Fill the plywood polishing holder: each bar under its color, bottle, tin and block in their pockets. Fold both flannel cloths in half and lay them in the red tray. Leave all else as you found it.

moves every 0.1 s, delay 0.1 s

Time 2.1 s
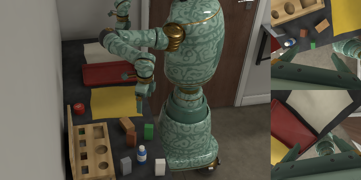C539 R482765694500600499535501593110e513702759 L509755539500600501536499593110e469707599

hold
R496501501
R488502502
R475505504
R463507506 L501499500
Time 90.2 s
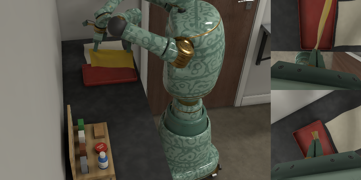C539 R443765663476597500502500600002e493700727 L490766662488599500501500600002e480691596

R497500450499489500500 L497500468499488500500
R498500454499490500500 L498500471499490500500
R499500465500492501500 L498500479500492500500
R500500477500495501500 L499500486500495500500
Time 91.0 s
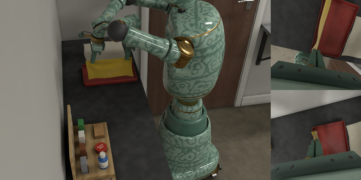C539 R442766638476597495482501598002e489703703 L489767647488599497481500598002e481687581

hold
hold
hold
hold
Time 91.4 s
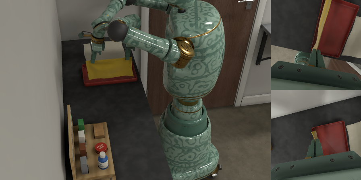C539 R442766638476597495482501598002e489703704 L489767646488599497481500598002e481687581

L500499500
hold
hold
hold
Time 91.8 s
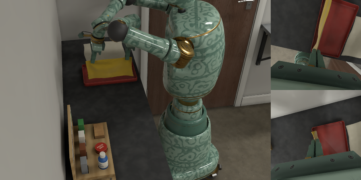C539 R442766638476597495482501598002e489703704 L489767647488599497481500598002e481687581

hold
hold
hold
hold
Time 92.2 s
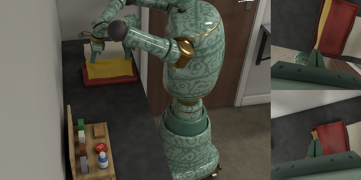C539 R442766638476597495482501598002e489703704 L489767647488599497481500598002e481687581

hold
hold
hold
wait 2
R500506503 L500506503
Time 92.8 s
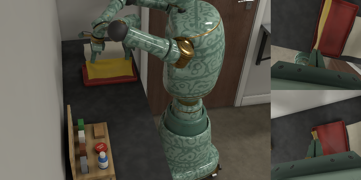C539 R442766638476597495482501598002e489703704 L489767647488599497481500598002e481687581

R500513506499500500500 L500513506499500500500
R499519511497500500500 L499519511497500499500
R498523515495500499500 L497523514495500499500
R498524517494500499500 L497524518494500499500e494518531
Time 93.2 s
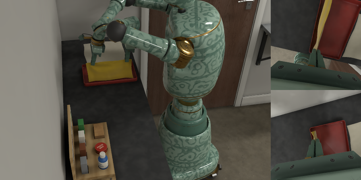C539 R442772641476597492482503598002e489706707 L488773650489599494481504598002e479690586

R497522519493500499500e500521529 L497522520494500500500
R497521521493499499500 L497521521494500500500
R498521522493499499500 L497520521493500499500
R497519521493500499500 L497519520493500499500
